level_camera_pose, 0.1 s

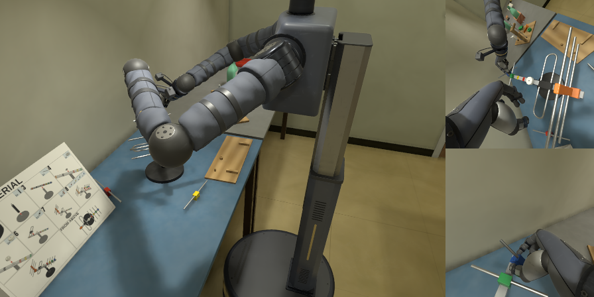R -298 609 1214, -52 83 -21, -41 -3 91, 12, tips 19 27 125, 15 64 126, 7 45 64, -10 42 57, -22 41 52. L -269 502 927, -33 94 -7, -18 -13 -97, 27, tips 15 -25 124, 24 -68 125, 6 -68 125, -10 -40 66, -22 -39 60. Camera 792, 0 55 84, 100 0 0
R425652553448583479459497591012t500500500i500500500m500500500r500500500l500500500 L433626482467594493482487403027t500500500i500500500m500500500r500500500l500500500

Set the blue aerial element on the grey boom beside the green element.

R425648553449583479459498591015t498497500i499504500m500499506r500499505l501499504 L433626482467594494482487403028r500500499
